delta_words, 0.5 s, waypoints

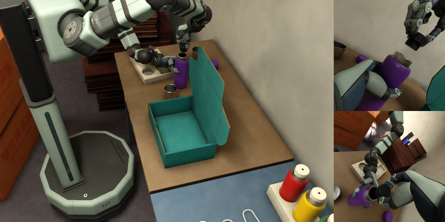R 78 709 1110, 1 100 0, -48 0 88, 31, tips 13 16 104, 20 60 106, 5 60 105, -8 36 47. L 82 827 1095, 54 8 -84, -84 1 -54, 43, tips 12 -12 104, 17 -67 105, 4 -67 105, -11 -70 102. Base. Camera 1673, 1 71 71, 100 -1 0

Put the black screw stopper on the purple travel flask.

R left 2 down 1 tipnear 1 ccw 62 close 15t501516497i499490498m500494498r500500500 L right 0 close 14t502461487i500523496m500511498r500507499 B500500500
